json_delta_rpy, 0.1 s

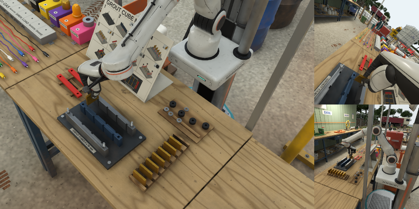R 653 -98 123, -1 -7 -100, -7 -100 7, 0, tips 21 54 176, 23 77 178, 9 64 89, -14 60 80, -31 60 72. Base. Camera 1090 584 1011, -50 -40 -77, -69 72 7

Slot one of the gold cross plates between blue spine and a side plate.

{"arm": {"position": {"x": 0.7, "y": 0.7, "z": -1.9}}}
